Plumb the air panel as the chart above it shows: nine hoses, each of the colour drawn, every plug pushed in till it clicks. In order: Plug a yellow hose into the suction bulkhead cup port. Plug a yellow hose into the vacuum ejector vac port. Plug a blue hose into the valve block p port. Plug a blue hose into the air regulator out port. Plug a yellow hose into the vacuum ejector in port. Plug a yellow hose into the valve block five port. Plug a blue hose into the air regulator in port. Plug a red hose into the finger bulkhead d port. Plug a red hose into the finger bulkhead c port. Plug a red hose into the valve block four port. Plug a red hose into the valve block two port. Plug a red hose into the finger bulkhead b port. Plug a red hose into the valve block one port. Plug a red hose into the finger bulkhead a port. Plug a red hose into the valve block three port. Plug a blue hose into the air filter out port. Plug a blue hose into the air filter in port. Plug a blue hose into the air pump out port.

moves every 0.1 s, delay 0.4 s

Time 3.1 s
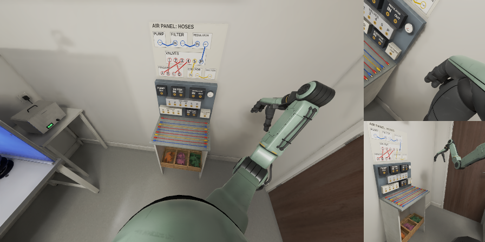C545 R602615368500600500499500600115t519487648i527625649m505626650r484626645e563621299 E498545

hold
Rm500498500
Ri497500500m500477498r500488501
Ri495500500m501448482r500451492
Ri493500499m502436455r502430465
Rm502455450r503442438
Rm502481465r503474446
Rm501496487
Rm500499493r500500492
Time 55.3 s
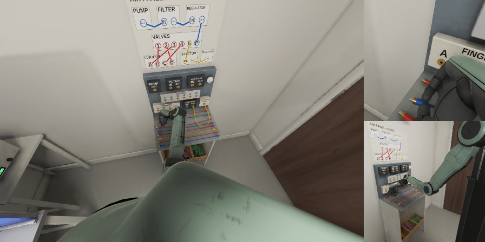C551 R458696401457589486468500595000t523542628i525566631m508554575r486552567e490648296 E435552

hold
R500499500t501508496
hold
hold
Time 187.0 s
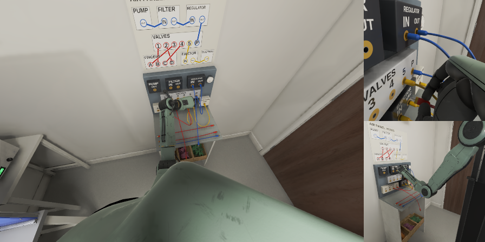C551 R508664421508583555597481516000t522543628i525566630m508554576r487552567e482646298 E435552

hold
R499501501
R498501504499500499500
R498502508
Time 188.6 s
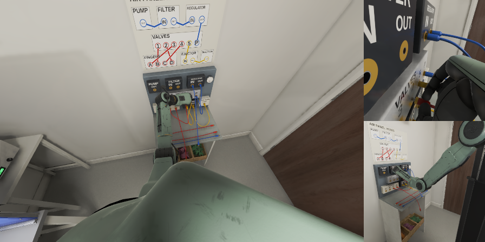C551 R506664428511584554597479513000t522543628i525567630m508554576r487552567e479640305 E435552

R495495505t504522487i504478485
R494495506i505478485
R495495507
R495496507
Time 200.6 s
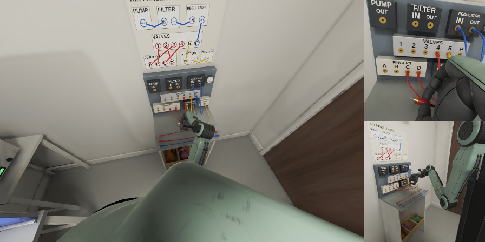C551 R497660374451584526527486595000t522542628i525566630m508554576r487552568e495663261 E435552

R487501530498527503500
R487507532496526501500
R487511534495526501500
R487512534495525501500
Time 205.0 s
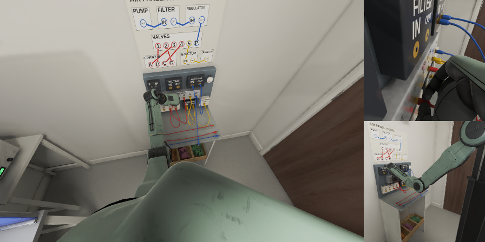C551 R481664425491586550598500518000t522544628i525567631m508554576r487552568e473639306 E435552

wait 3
R498499501t503511495i503487493
R498497501t501500500i500499500
R497497502t499500500i499500500
R497497502t499499499i498500499
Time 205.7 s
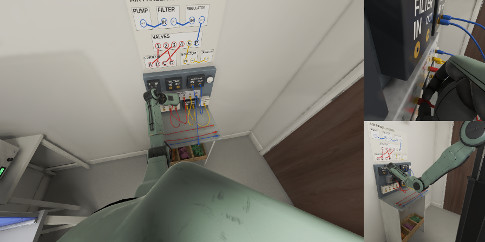C551 R481664426491586550598500518000t522544628i524567631m508554576r487552568e473639306 E435552

R499494498t499499500i499500499
R500488495t500498500i500501499
R501485490t500495500i499505499m500500501r500500501
R502484487t500495500i499507499m500499506r500498505
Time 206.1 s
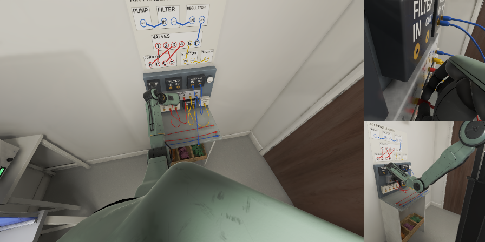C551 R481663425491586550598500518000t522543629i525569632m508554576r487552568e473639306 E435552

R502490491t500497500i499505499m500500507r500497508
Ri500501500m500500507r500497508
Rm500500507r500499506
Rm500499506
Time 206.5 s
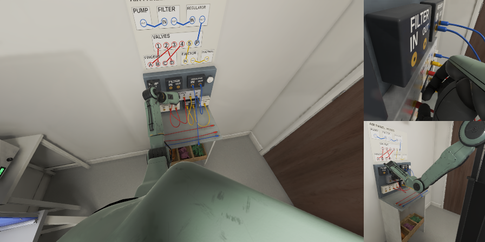C551 R482658422491586550598500518004t522540628i524572631m508554577r487552568e473640304 E435552

R499499497499499500500t501499501i500502500r500500502
R497495483498492499500t501498500i500503499
R494492469497486499500t500498500r500500501
R493493462497481499500i500501500
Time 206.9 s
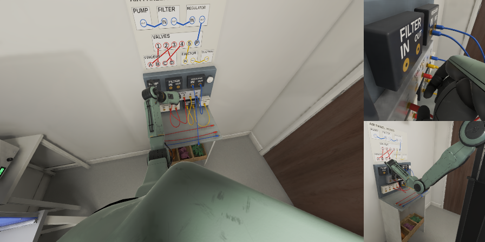C551 R482656421491586550598500518007t522538628i524575631m508553587r487548578e473640304 E435552

R492498462497475499500
R491505464497469499500
R492512469498464500500
R492517473499462500500
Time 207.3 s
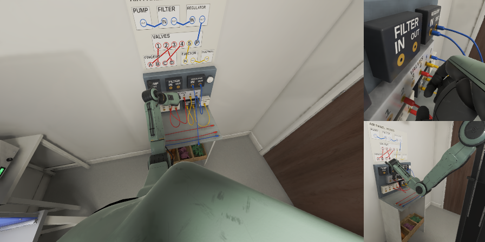C551 R480654412485588546595499532010t522536628i524577630m508552589r487548579e475648295 E435552

R492520475500462501500
R492522478500462501500
R493527481500464501500
R493534483500466501500
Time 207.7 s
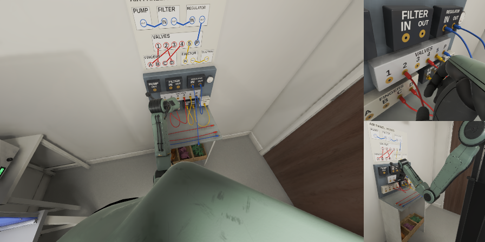C551 R475657396468589531569500573010t522536629i524577631m508552589r487549580e483657281 E435552

R494541485500470501500
R495548487500474501500
R496555490500478501500
R497554493500483501500
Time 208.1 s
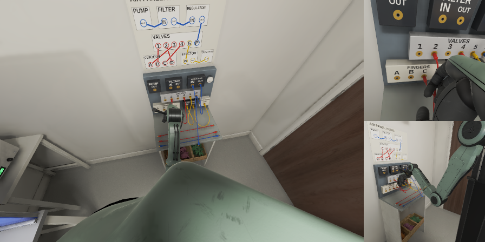C551 R471668386457590509520500598010t522536629i524577631m508552589r487549580e489660274 E435552

R499533496500490501500
R501510498500497500500
hold
hold
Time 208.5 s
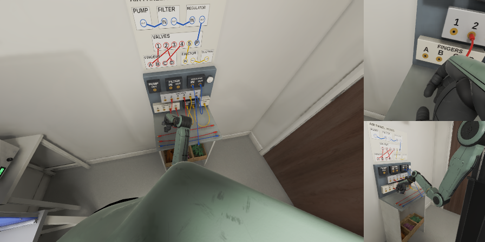C551 R469690380456589492482500598010t522536629i524577631m508552589r487549580e492660273 E435552

hold
R493510498500499500500
R486520495500498500500
R485522494499498500500
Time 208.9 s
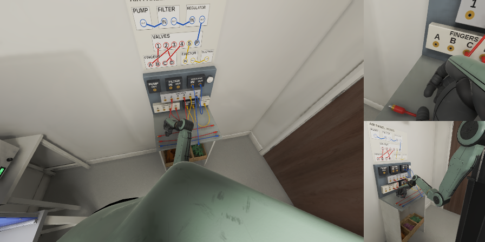C551 R469695379456589490477500597010t522536629i524577631m508552589r487549580e492660273 E435552

R487519495500498500500
R491515496
R494511497500500500500
R493505498
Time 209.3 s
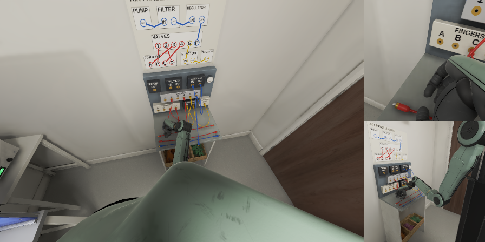C551 R465701378456589489475500597010t522536629i524577631m508552589r487549580e490661271 E435552

R491502498
R492502498
R494503498
Rt500499501
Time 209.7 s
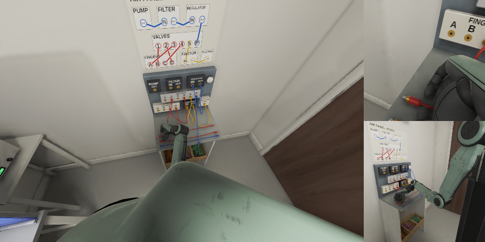C551 R461707376456589488474500596010t522536629i524577631m508552589r487549580e489661270 E435552

R499503499
Ri499500500
hold
Rt500500501i500499500
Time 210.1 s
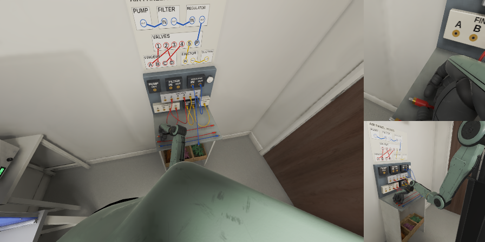C551 R458707376456589488474500596010t522536628i524577630m508552589r487549580e489661269 E435552

Rt500504501i500495500
hold
Ri501495500
Ri501495500
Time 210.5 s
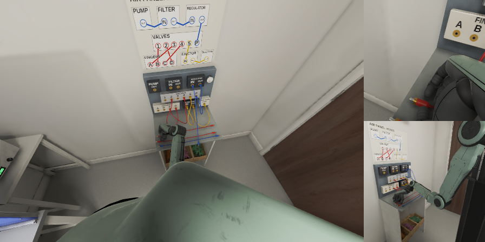C551 R458707376456589488474500596010t522536628i523577630m508552589r487549580e489661269 E435552

Ri501495500
Rt499502500i500495500
Rt499503500i500495500
Rt499501500i500498499
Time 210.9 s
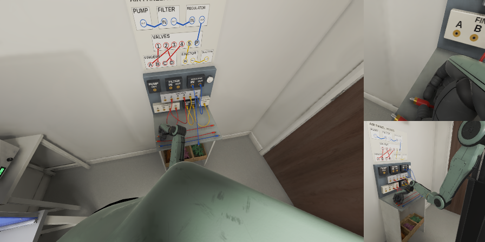C551 R458707376456589488474500596004t523539628i524572631m508552589r487549580e489661269 E435552

Rt501508497i502492496m500500498r500500497
R501504500t501515493i503486492m500500496r500500496
R507503502t502516492i503485491
R513501503m500500496r500500497
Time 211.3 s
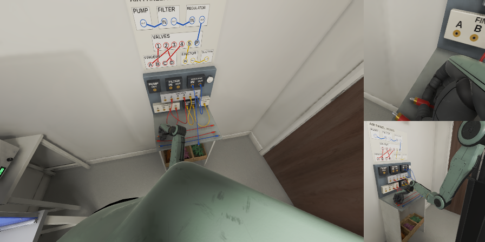C551 R458707376456589488474500597000t523540628i525567631m508552589r487549580e489661269 E435552

R511496503t501516493m500500496r500500497
R505488502m500500496r500500497
R501476501t501512495i502488494m500500496r500501497
R501470500t501508497i502492496m500500496r500501497
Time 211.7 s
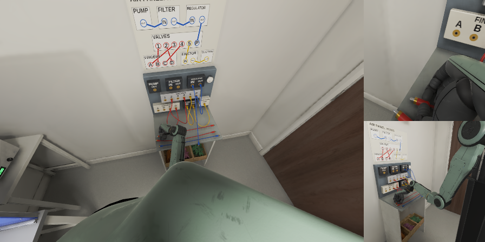C551 R460707377456589488474500596000t523542628i525566630m508553585r487549576e490661270 E435552

R501480500i502491496m500500496r500501497
R500493500t501510496i502490495r500501497
Rm500501498r500501497
Rt501508497i501492496r500501498
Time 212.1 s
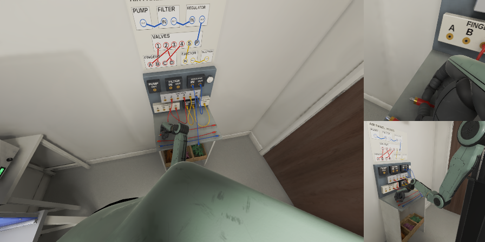C551 R462700377456589488474500597000t523542628i525566631m508553580r487549572e490661271 E435552

Rm500501499r499501499
R499496500500500501500t501509496
R494475501499501505500r500501500
R488453502498502509500
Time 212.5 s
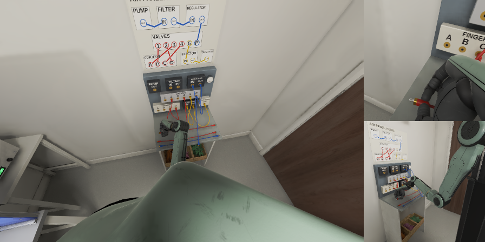C551 R462696377456589488474500597000t522542629i525566631m508553576r487551568e490661271 E435552

R485443502497503511500i502491495
R485442502497503511500t501511495i502489494
R485441502497503512500t502513494i502488493
R485442502497503512500t502514493i502486492
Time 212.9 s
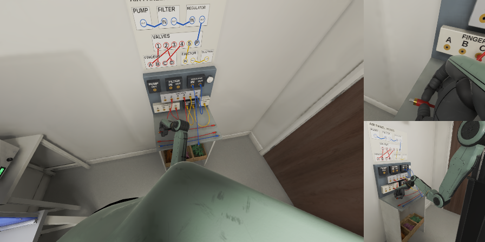C551 R460689377452587488475500597000t522542629i525566631m508554576r486552567e490660273 E435552

R485442502498503512500t502516492i503485491
R486442502498503512500t502517491i503484490
R489441502499505511500
R492441502500507511500
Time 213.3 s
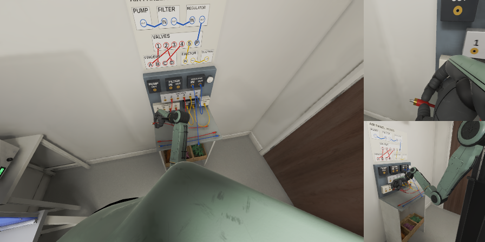C551 R453663378437577488480500598000t522542629i525565631m508554576r486552567e491657279 E435552

R495441501500509510500
R498441501501510510500
R499441501502511509500
R501443501502512509500
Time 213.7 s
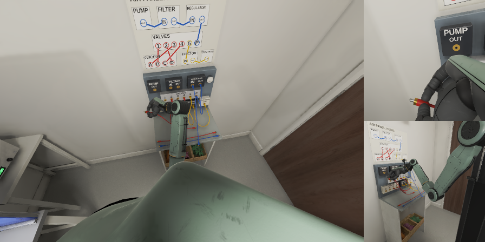C551 R447636379425565492488498599000t522542629i525565631m508554576r486552567e491654286 E435552

R502449500503515507500
R503459499503519505500
R505470497503522503500
R506479497503524501500
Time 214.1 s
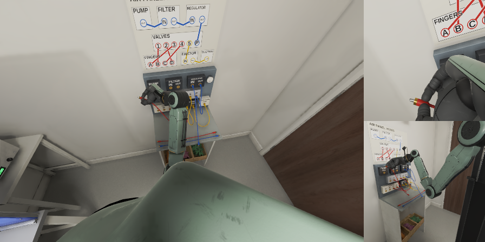C551 R445610380416554506504496600000t522542629i525565631m508554576r486552567e491650293 E435552

R507488497503524500500
R507495497503523499500
R506498498502523498500
R506498498502523498500
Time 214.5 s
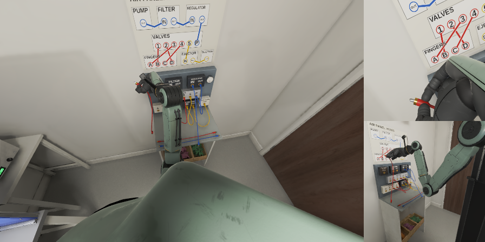C551 R448593381419547533534493594000t522542629i525565631m508554576r486552567e485649294 E435552

R506499498502522498500
R506500499501522498500
R506499498501523497500
R507500496502523497500
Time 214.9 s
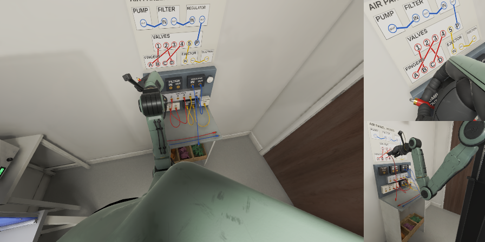C551 R452589381436546561564489576000t522542629i525565631m508554576r486552567e475651291 E435552

R508501495502524497500
R512502491501524496500
R516503486501524495500
R521506480501523495500
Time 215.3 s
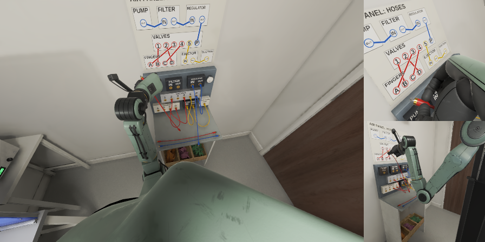C551 R456588381461545580585486550000t522542629i525565631m508554576r486552567e465651287 E435552

R524508474501521494500
R526510473501518494500
R525512473500516495500
R522518476499513496500
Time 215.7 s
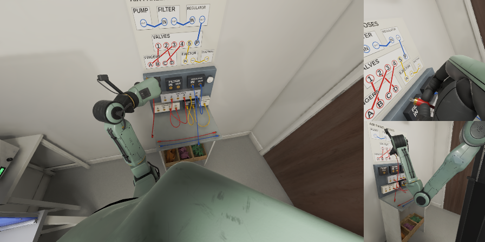C551 R464589376493543590597480517000t522542629i525565631m508554576r486552567e458651283 E435552

R517525481499511496500
R512531486499508497500
R507537490499505499500
R503541494498502500500t502515493i503485491
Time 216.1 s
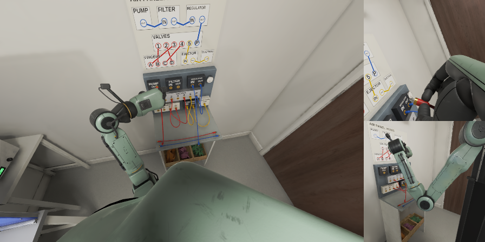C551 R475593364519541589596474492000t522542629i525565631m508554576r486552567e461656275 E435552

R501544497497500501500t501510495i502489493m500500499r500500499
R499546502496499502500t501508496i502491495
R497548508496497502500t501510495i502490494
R495550514494495503500t501512495i502488493
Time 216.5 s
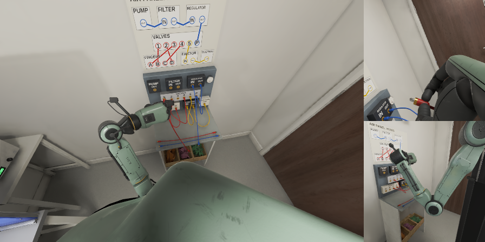C551 R480607358529541587594471482000t522542629i525565632m508554576r486552567e469662263 E435552

R494551519492493503500t502513494i503487492m500500501r500500501
R493552523492492504500t502515493i503486491
R492553525491491504500t502516492i504484490
R492551528491491503500t502517491i504483489
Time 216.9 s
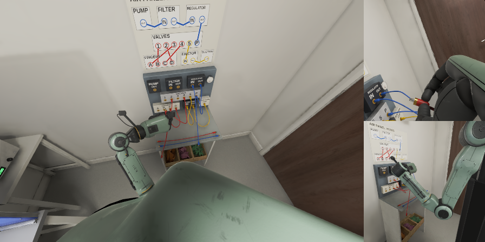C551 R479628360525546585595473487000t522542629i525565632m508554575r486552566e475664254 E435552

R491548532490493502500
R490544537490495502500
R490541541489496501500
R490536543489497499500
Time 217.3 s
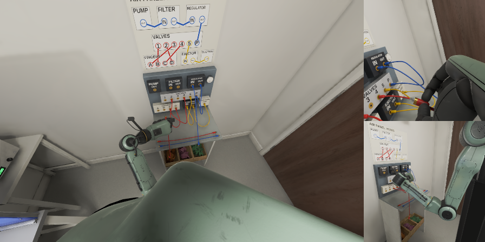C551 R476652371512557581597477501000t522542629i525565632m508554576r486552567e478665253 E435552

R491530544489499499500
R492525542490500499500
R493521540491500498500
R493519538492499498500
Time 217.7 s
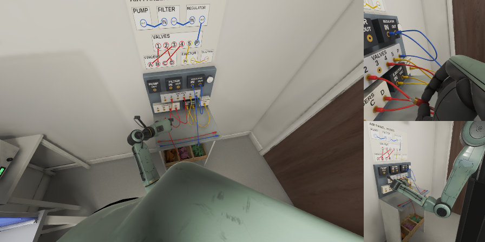C551 R472672387506569572597480511000t522542629i525565632m508554576r486552567e474662265 E435552

R495516535493499499500
R498512530495500500500
R499505519
R499500506499499500500
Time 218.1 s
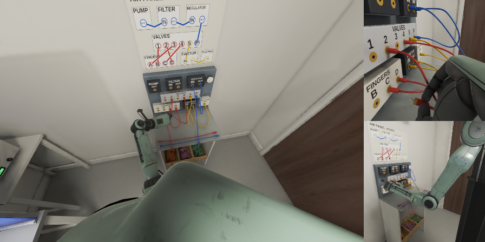C551 R469684404508578562597479513000t522542629i525565632m508554576r486552567e467653284 E435552

Rt502516492i503485491
R500498500500500500500t502512494i503489493m500500499r500500499
Rt501509496i502491495
R500500501
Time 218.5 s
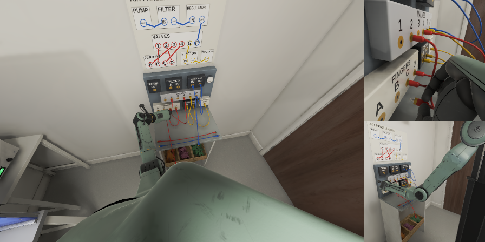C551 R468689414509582557597480515000t522542629i525565632m508554576r486552567e465647293 E435552

hold
Rm500500501r500500501
hold
hold
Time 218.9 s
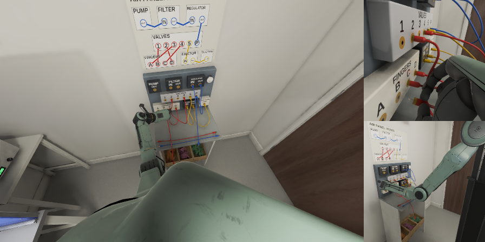C551 R468689414508582557597480515000t522542629i527566632m508554575r486552567e465647293 E435552

R499502505500501500500
R498503509501501499500
R497502511
R497501510
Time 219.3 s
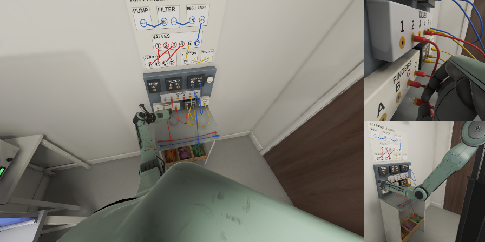C551 R468689414508582557597480515000t522542629i525566632m508554576r486552567e465647293 E435552

R498499508
R499499505
R498496503
R497493502
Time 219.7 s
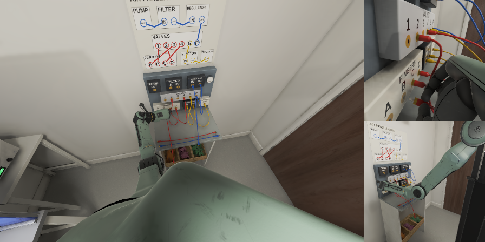C551 R467690418510581557597479514000t522542629i525566632m508554576r486552567e463643298 E435552

R497494502t502511495i502489494
Rt502512494i502487492
R498498501500500500500t503514493i502486491
Rt503515492i501484490
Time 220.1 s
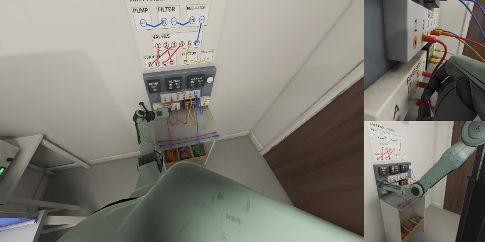C551 R467689420510581557597479514000t521542629i525566632m508554576r486552567e463642299 E435552

Rt503517491i503483489
Rt504518491i504482488
hold
R498499502t504522487i504477484
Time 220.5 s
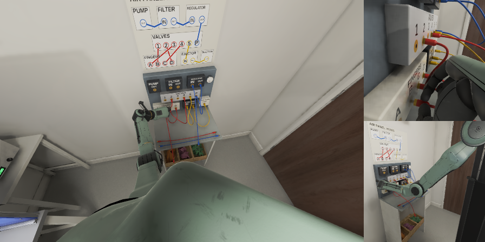C551 R466688420510581557597479513000t521542629i524566632m508554576r486552567e462641300 E435552

R497498504t505525485i506476482
R495497507i506475482
R495497508
Ri506475481
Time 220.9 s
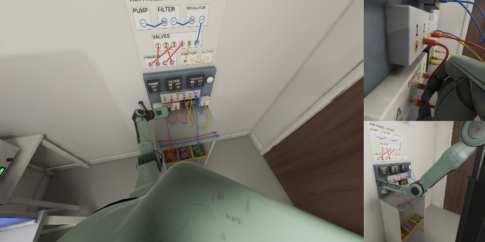C551 R466688420510581557597479513000t521543629i525566633m508554576r486552567e462641300 E435552

R496499506
R496500506
R497499506
R497498506
